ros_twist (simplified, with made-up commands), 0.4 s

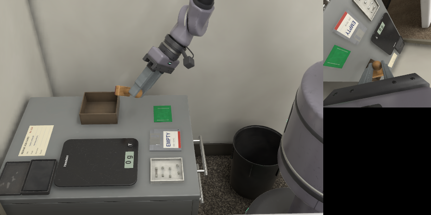R 547 239 127, 26 60 -75, -11 79 60, 29. Camera -54 767 757, 52 -55 -66, -72 -69 0

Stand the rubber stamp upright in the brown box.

twist: {linear: {x: 0.085, y: 0.035, z: 0.005}, angular: {x: 0.67, y: 0.92, z: -1.51}}
gripper: {position: 0.021}
